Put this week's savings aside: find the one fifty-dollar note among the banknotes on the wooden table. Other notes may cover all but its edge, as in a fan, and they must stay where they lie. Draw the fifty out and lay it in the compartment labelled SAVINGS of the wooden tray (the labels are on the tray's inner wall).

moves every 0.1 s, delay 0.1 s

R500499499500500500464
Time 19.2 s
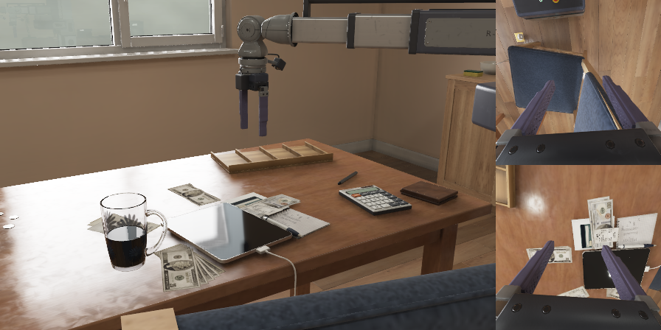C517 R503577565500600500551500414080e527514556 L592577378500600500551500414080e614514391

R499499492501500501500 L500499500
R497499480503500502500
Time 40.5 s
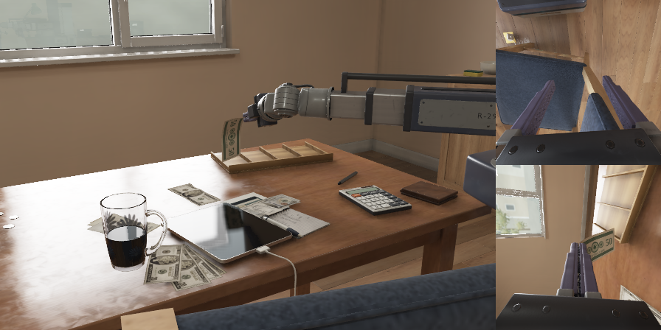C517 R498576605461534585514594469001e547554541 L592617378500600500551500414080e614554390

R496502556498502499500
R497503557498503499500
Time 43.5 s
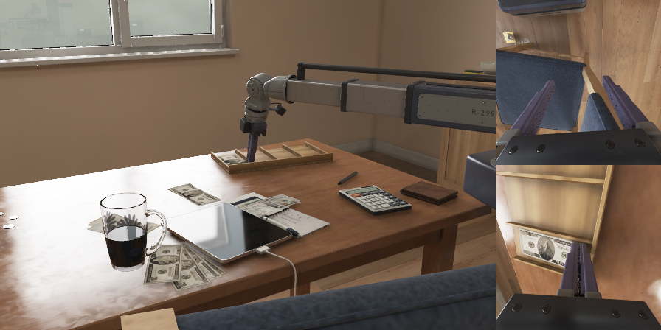C517 R501615625490596526537528412001e529554594 L592617378500600500551500414080e614554390

R501500499
hold
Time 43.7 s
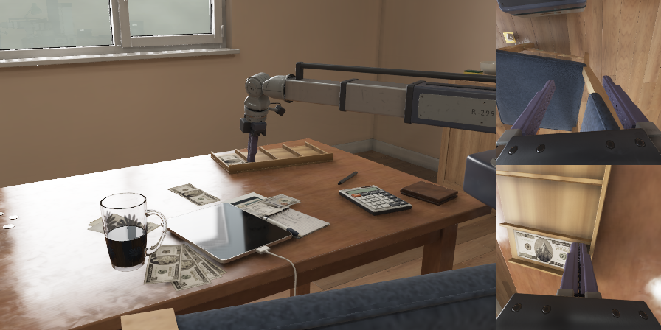C517 R501615625490597522538524411001e528554596 L592617378500600500551500414080e614554391

hold
R500499499500500500511
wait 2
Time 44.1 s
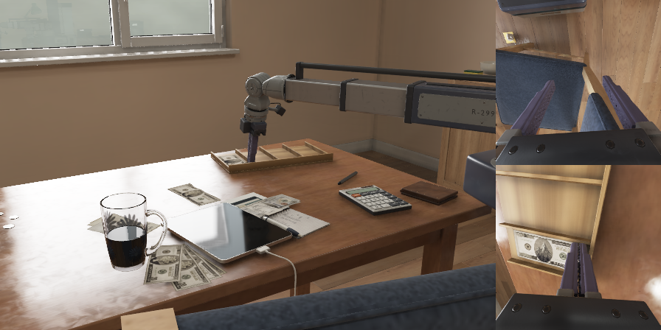C517 R501615625491597522538524411001e528554596 L592617378500600500551500414080e614554391

hold
hold
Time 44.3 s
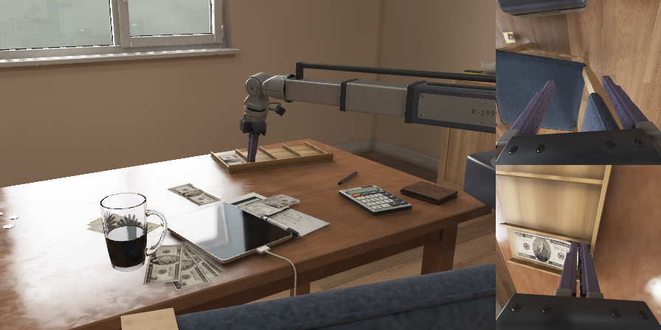C517 R501615626490597523538525411008e528554597 L592617378500600500551500414080e614554391

L500500500
R500499498502500501500
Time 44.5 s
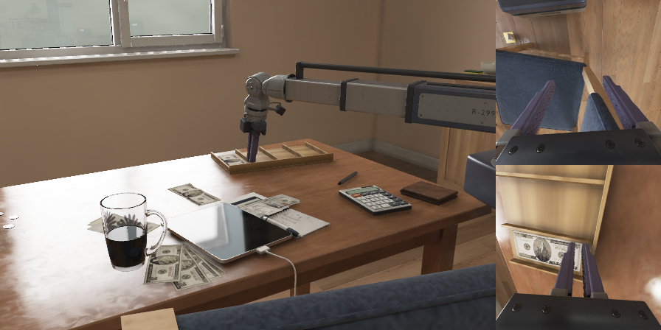C517 R501615626490597523538525411011e528554597 L592617378500600500551500414080e614554391

R500496498505500502500
R500493498508500504500
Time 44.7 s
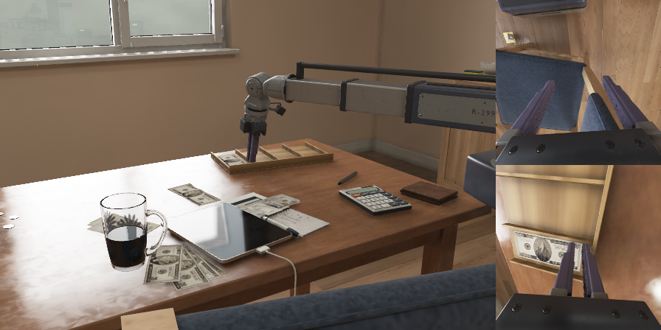C517 R501615625489596526538528412012e529554594 L592617378500600500551500414080e614554391

R501490498511500505500
R502488498512500505500
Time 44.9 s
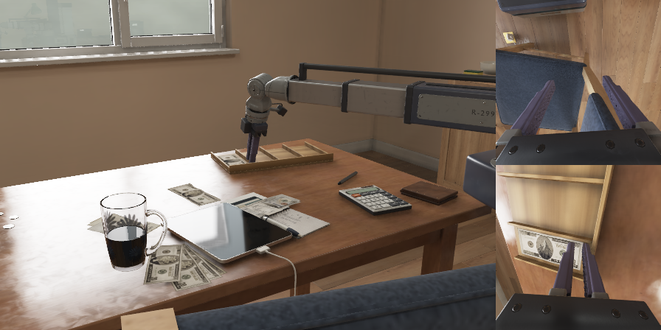C517 R501614625487594530537533413012e530554593 L592617378500600500551500414080e614554391

R501487498512500505500
R501485497513500505505
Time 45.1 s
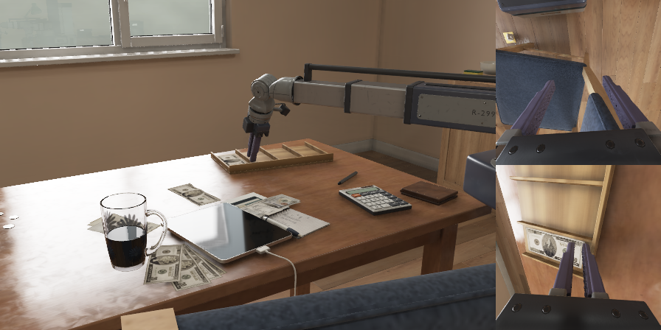C517 R502611625484591538536542416012e532554588 L592617378500600500551500414080e614554391

R502482494514500506500
R503478492516500507510
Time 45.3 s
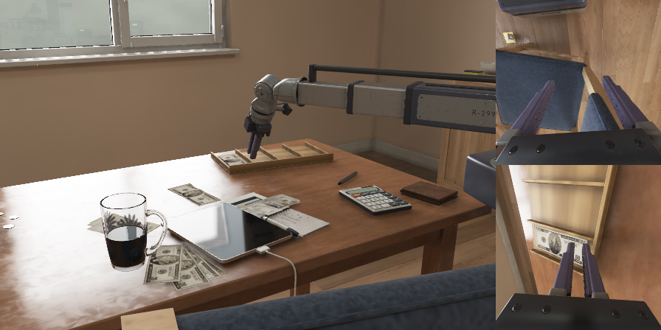C517 R502609624480586546534550421012e535554583 L592617378500600500551500414080e614554391

R503474490517500507500
R504472490518500507515
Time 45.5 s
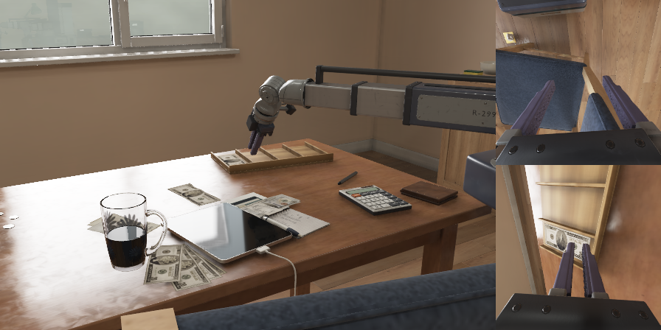C517 R503604623476579556531561427015e538554576 L592617378500600500551500414080e614554391

R504470489518500507500
R504471491516500507503
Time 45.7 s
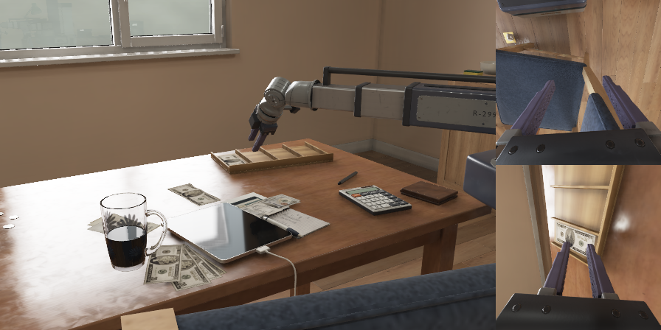C517 R503599621473571565528571435027e542554569 L592617378500600500551500414080e614554391

R503475492513500506500
R502483495509500504500
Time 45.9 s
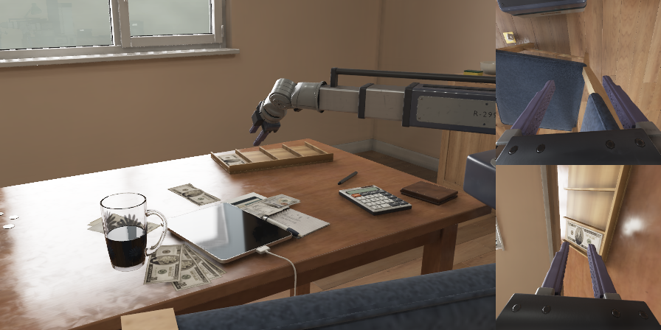C517 R504593619469562572524578443030e545554563 L592617378500600500551500414080e614554391

R500491497
hold
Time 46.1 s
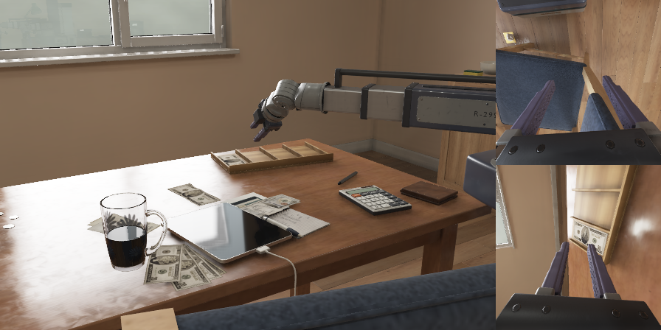C517 R504591618468558575522582447030e547554560 L592617378500600500551500414080e614554391

hold
hold
hold
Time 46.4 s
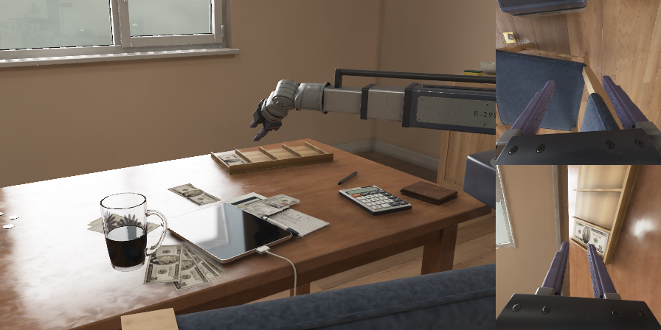C517 R504590618468557575522582447030e547554559 L592617378500600500551500414080e614554391

hold
hold
R501499499
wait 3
R498500486
R495501471499499499496
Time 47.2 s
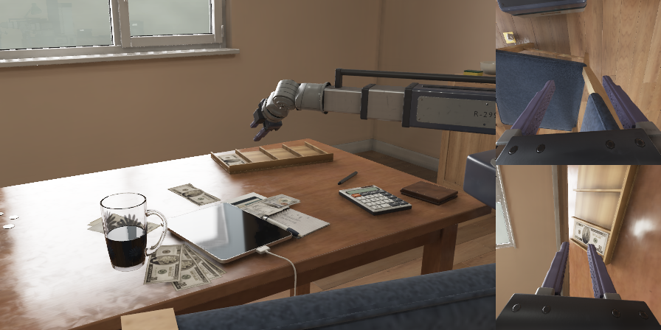C517 R504590618468557575522582447030e547554559 L592617378500600500551500414080e614554391

R492502456498499499500
R490503448498499499494
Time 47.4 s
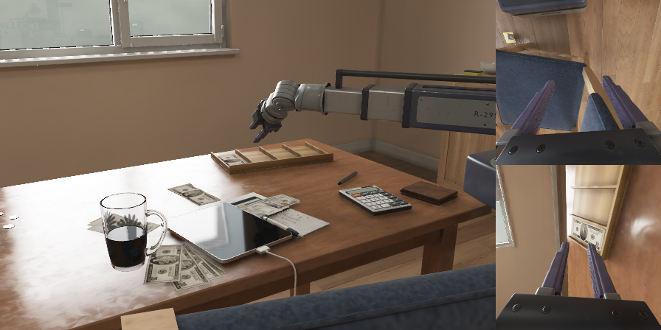C517 R503591610468558575523581447030e546554551 L592617378500600500551500414080e614554391

R489504445497499499500
R489504444497499499500
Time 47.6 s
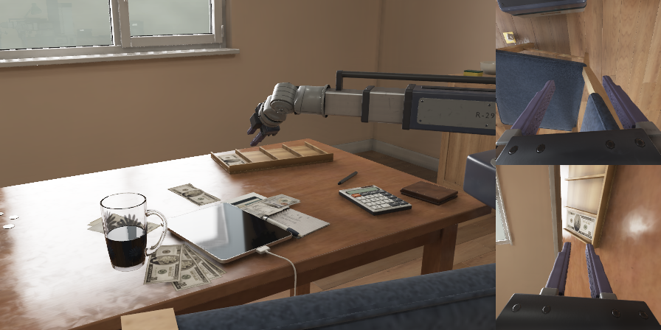C517 R501592602468559574524581446024e545554547 L592617378500600500551500414080e614554391

R489505443497498499500
R489504443497498499495
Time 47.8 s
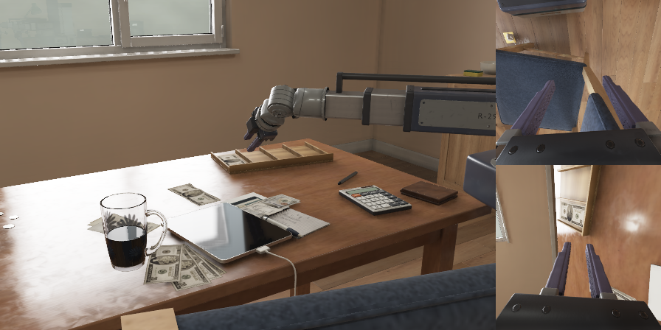C517 R499593591468561573525579445024e544554538 L592617378500600500551500414080e614554391

R489504445497499499500
R489505444497499499500
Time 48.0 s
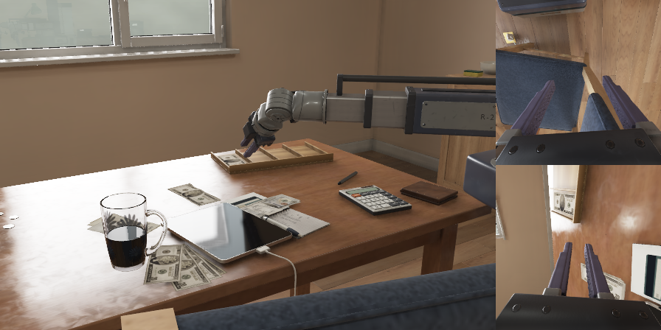C517 R497593579467562571526578443019e542554530 L592617378500600500551500414080e614554391

R489505444497498498500
R490504444497498498496
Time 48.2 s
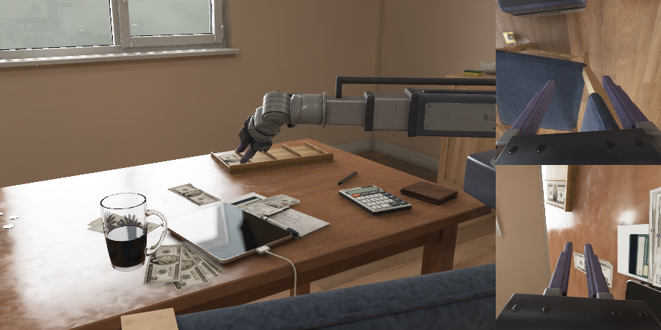C517 R495594567467564570527577442019e540554521 L592617378500600500551500414080e614554391

R489504443497499499500
R489504444497499499500
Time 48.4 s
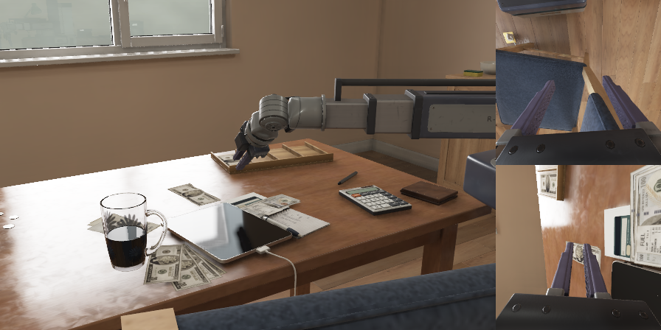C517 R493595556467566568529576441015e539554512 L592617378500600500551500414080e614554391

R489505445497498499500
R490505444497498499496
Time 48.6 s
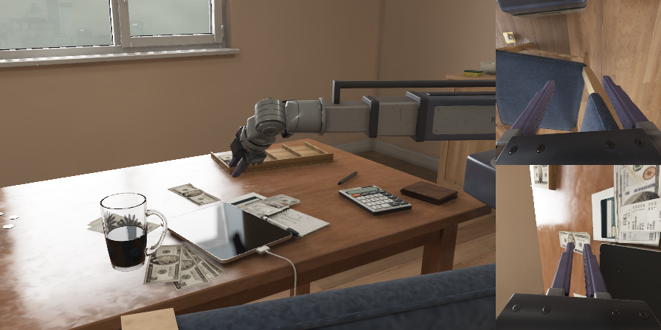C517 R491596544467567567530574440015e536554504 L592617378500600500551500414080e614554391

R490504444497499499500
R489504444497499498500
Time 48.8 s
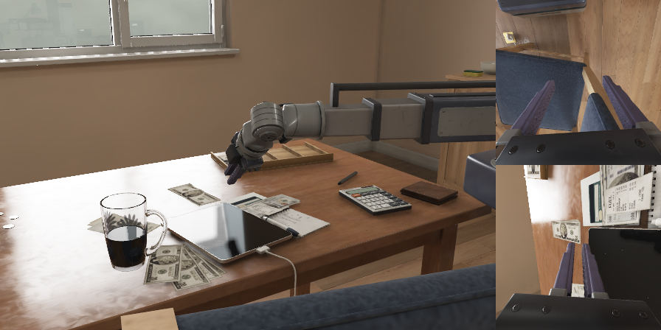C517 R489597533467569565531573439011e534554495 L592617378500600500551500414080e614554391

R489504443497499498500
R489504443497498499497
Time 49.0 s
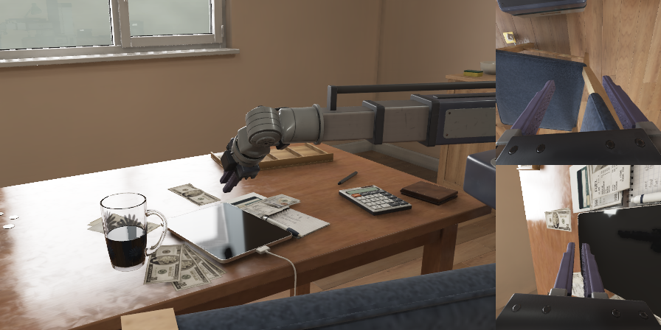C517 R487598521467570563532571438011e532554486 L592617378500600500551500414080e614554391

R489504444497498499500
R489504444497498498500
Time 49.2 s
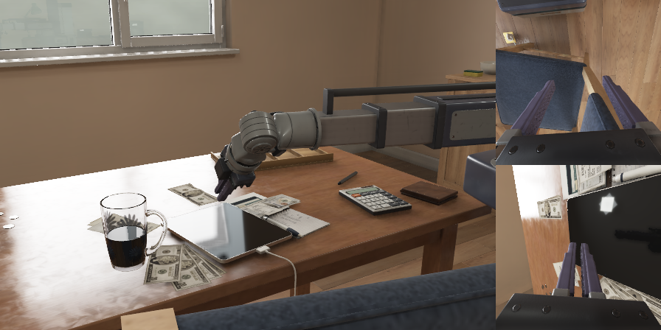C517 R484599509467571562534570437007e529554477 L592617378500600500551500414080e614554391

R489504444497499498500
R489504444497499499500
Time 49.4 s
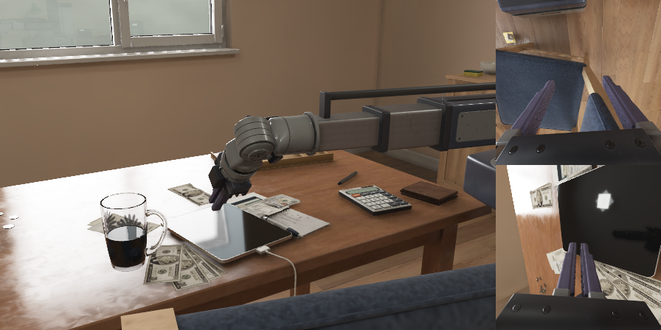C517 R482600498467573560535568436007e527554468 L592617378500600500551500414080e614554391

R489504443497499499500
R489504444497498498493
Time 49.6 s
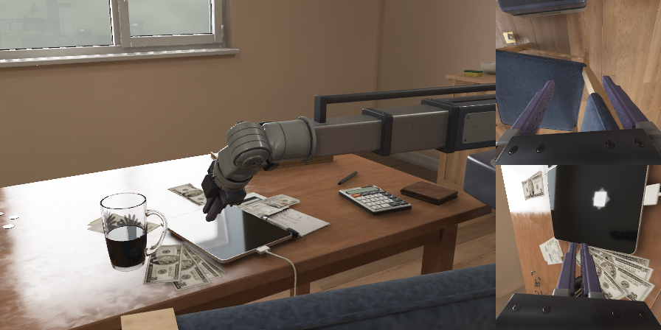C517 R480601486468574559536567435007e524554459 L592617378500600500551500414080e614554391

R483506448496498497500
R475509454493499497500
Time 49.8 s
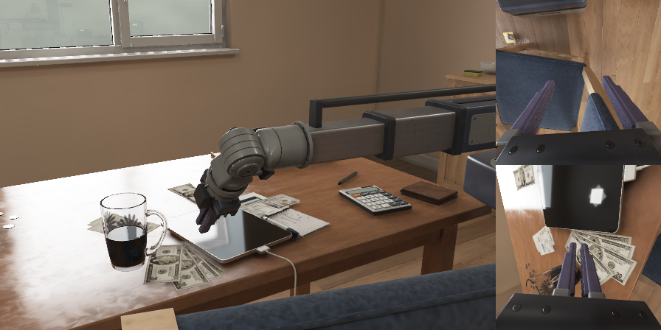C517 R478602475468576557538565434007e521554450 L592617378500600500551500414080e614554391

R463514469490500495500
R456516484488500493500
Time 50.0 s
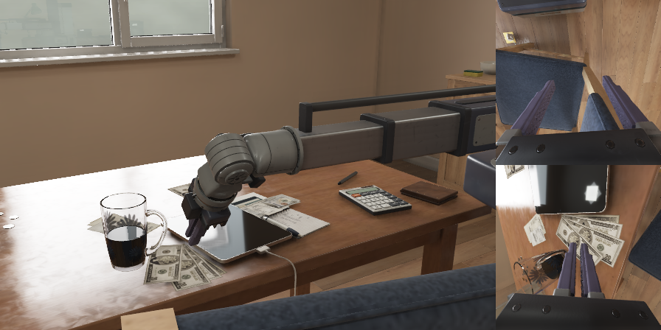C517 R473604465469579554540562432002e515554443 L592617378500600500551500414080e614554391

R458514495489499494500
R468510499491499496500
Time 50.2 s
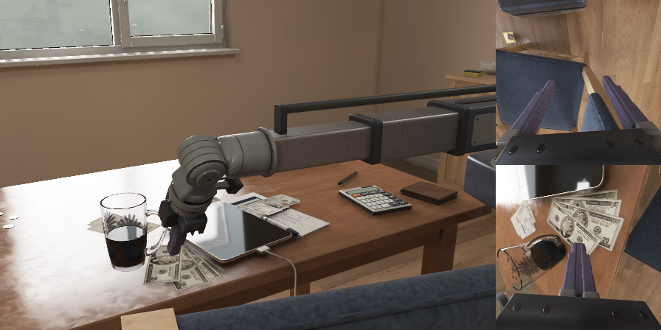C517 R464607461473584547542554427000e504554442 L592617378500600500551500414080e614554391

R484505500495500498500
R495501500498500499500
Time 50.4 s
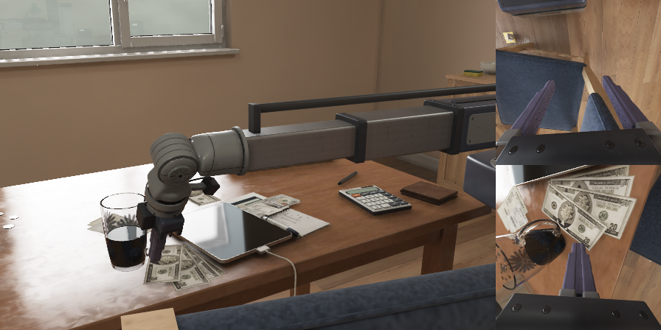C517 R457609460476588541545548424000e495554444 L592617378500600500551500414080e614554391

hold
hold
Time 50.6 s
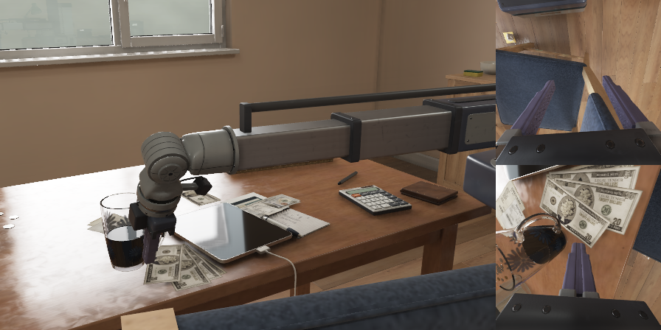C517 R456610460477589540545546424000e493554445 L592617378500600500551500414080e614554391

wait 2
R500499501
hold
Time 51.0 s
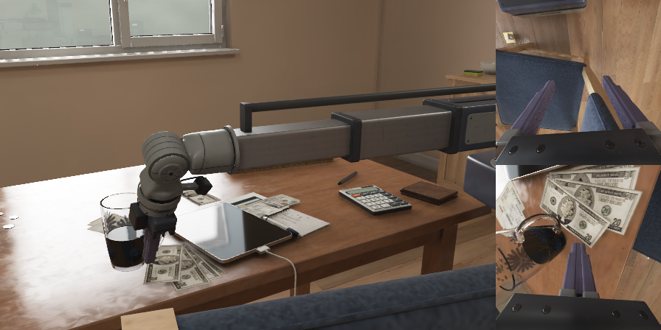C517 R456610460477589540545546424000e494554445 L592617378500600500551500414080e614554391

hold
hold
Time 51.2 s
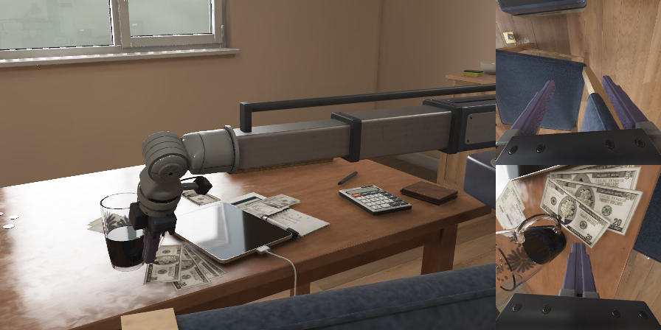C517 R456610460477589540545546424000e493554445 L592617378500600500551500414080e614554391

R500501500 L501502500
R500507500e500509500 L501508500e500509500
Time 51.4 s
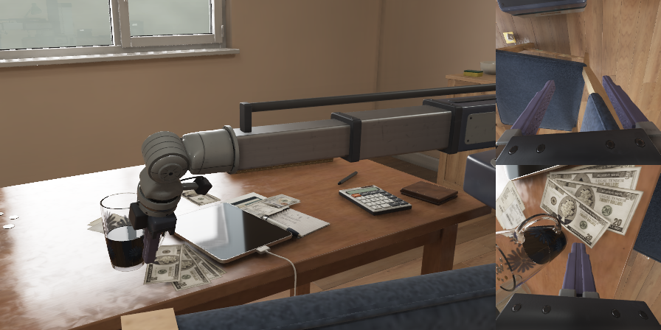C517 R456610460477589540545546424000e493554445 L592617378500600500551500414080e614554391

R501514500e500515500 L500514500e500515500
R501517500e501518500 L500517500e500518500
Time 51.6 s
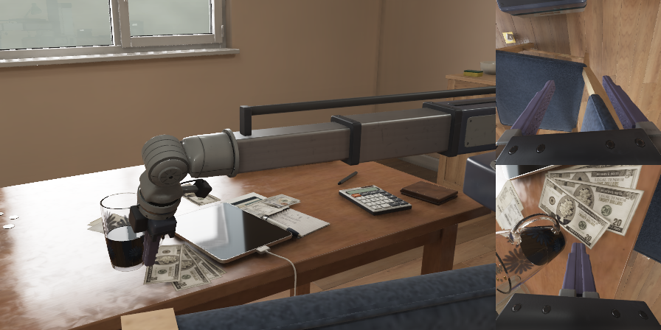C517 R456612460477589540545546424000e493556445 L592619378500600500551500414080e614556391

R501512500e500513500 L500512500e500513500
hold
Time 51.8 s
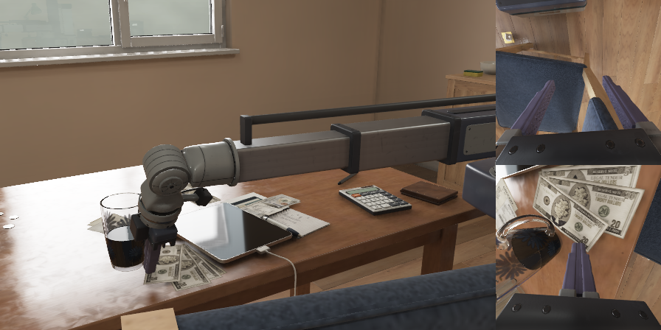C517 R456616460477589540545546424000e494559445 L592623378500600500551500414080e614559391

hold
hold
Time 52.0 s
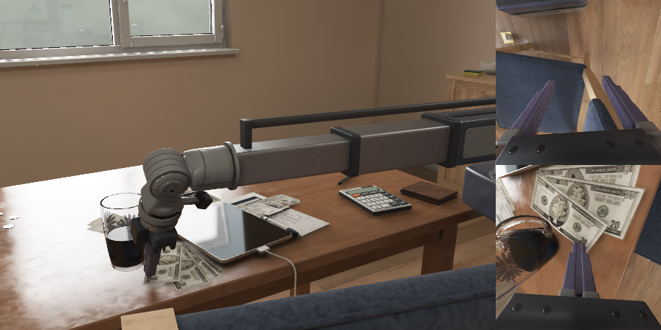C517 R456616460477589540545546424000e494561445 L592624378500600500551500414080e614561391

R500499500
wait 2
R500501501498501499500
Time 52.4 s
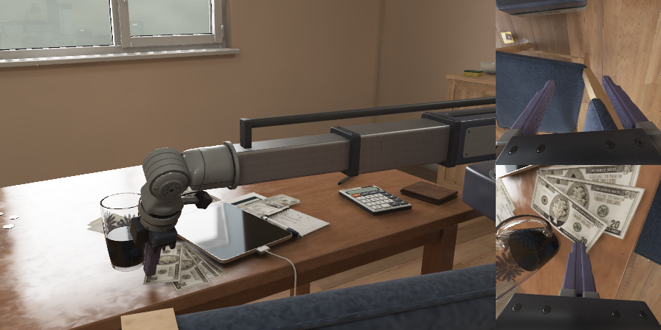C517 R456616460477589540545546424000e493561445 L592623378500600500551500414080e614561391

R501503501497503498500
R501504500496504498500
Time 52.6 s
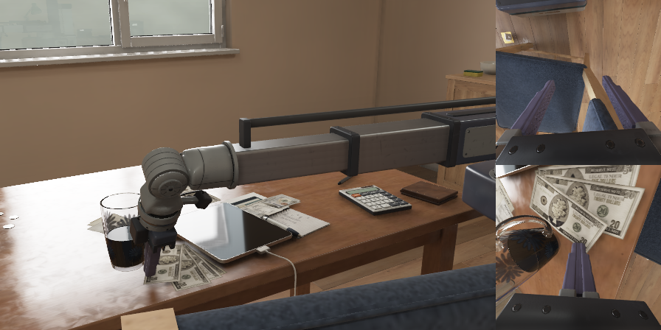C517 R456617460478590539545544422000e493561446 L592623378500600500551500414080e614561391

R501504500496503498500
R500503500496502498500
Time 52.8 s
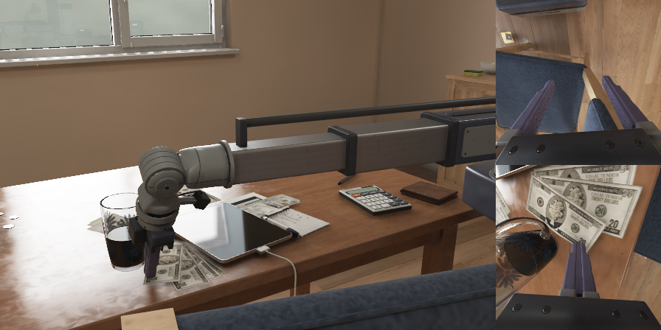C517 R456618460480591537543541420000e492561447 L592623378500600500551500414080e614561391

R500502500497501499500
R501501500498501499500
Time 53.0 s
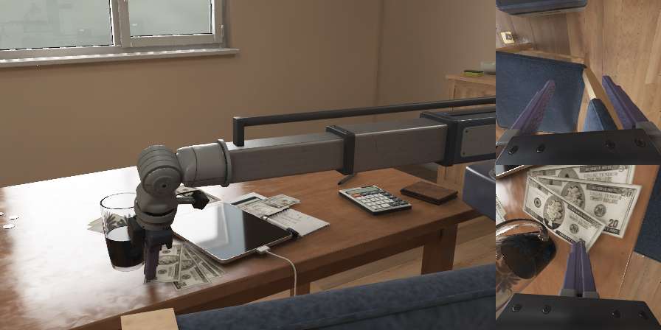C517 R456619460482592534543539418000e491561448 L592623378500600500551500414080e614561391

R501501500498500499500
R500501500498500499500
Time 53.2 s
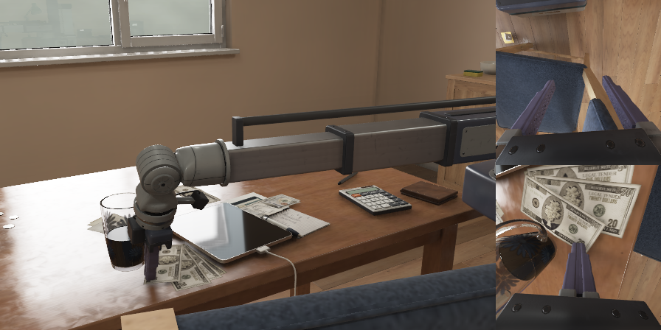C517 R456619460483593533543537418000e490561449 L592623378500600500551500414080e614561391

R500501500498500499500
R502500499
